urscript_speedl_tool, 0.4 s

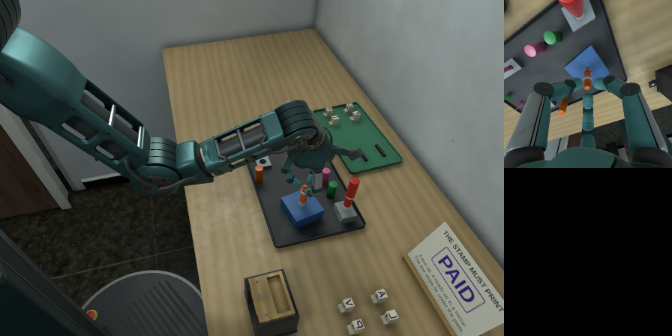R 121 636 517, 0 100 -1, -68 0 -73, 22, tips 0 -19 152, 16 10 152, -17 10 152. Base. Camera 757, -1 75 67, 100 1 0

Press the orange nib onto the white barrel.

speedl(in_tool([-0.077, -0.056, -0.041, 0.00, 0.00, -0.02]), a=5)
rq_move(218)
set_thumb([0.000, 0.000, 0.000])
set_index([0.000, 0.000, 0.000])
set_middle([0.000, 0.000, 0.000])
set_base([0.000, 0.000, 0.000])
